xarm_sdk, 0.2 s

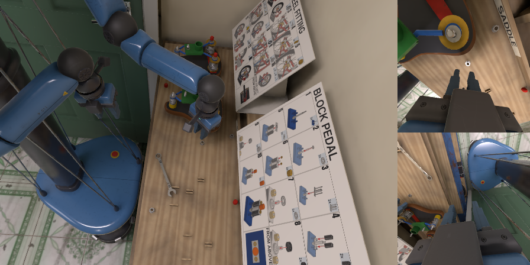R 219 -77 175, 13 12 -98, -99 1 -13, 41. L 507 -61 86, -1 0 -100, 69 -72 -1, 22. Base. Camera 432 -544 865, 7 52 -85, 99 3 11
right.set_servo_cartesian([219.2, -76.9, 174.8, -172.7, 7.0, -89.8])
right.set_gripper_position(366)
left.set_servo_cartesian([506.9, -61.2, 85.7, -179.6, 0.4, 44.0])
left.set_gripper_position(196)
base.move(0.0, 0.0, 0.0)

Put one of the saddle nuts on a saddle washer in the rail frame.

right.set_servo_cartesian([218.5, -76.6, 174.9, -172.7, 7.0, -89.8])
left.set_servo_cartesian([519.9, -63.2, 69.4, -179.9, -0.1, 45.2])
base.move(0.1, 0.1, 0.0)
